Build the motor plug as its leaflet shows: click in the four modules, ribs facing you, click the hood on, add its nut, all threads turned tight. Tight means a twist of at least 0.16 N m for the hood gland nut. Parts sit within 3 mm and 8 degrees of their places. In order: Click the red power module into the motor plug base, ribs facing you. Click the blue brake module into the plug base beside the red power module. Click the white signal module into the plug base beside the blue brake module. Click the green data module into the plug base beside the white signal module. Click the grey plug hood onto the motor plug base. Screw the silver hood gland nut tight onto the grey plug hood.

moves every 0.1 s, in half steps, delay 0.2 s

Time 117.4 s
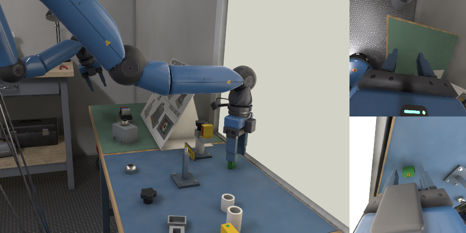C517 R549594461500600500440500420056e473523439 L414574607523590537591466525052e358541521

hold
R500500500500500500460
R498498501500500500490
R498498501502500499490
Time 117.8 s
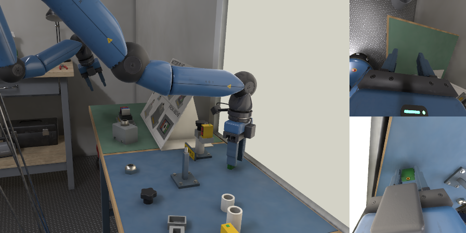C517 R549597461499600500440500420035e474522439 L413574607523590537591466525052e357541521

R500500500500500500490
hold
hold
hold
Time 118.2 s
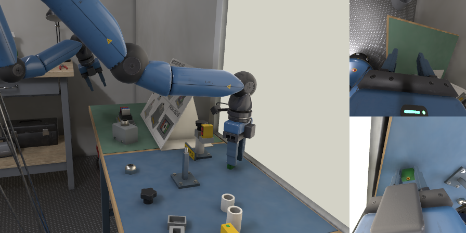C517 R549597461500600500440500420035e474523439 L413574607523590537591466525052e357541521

hold
R498490501501500497500
R498478501502500495500
R500456500504502489500
R501434502506504481500
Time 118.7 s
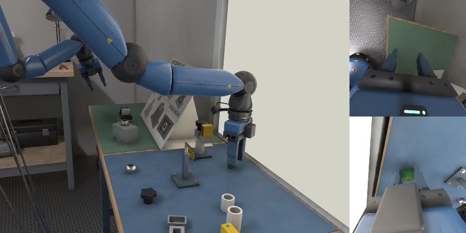C517 R549596461500600500440500420035e473523439 L413574607523590537591466525052e357541521

R495418504508504471500
R490406507512506465500
R476400510516508464500
R460400513517508465500
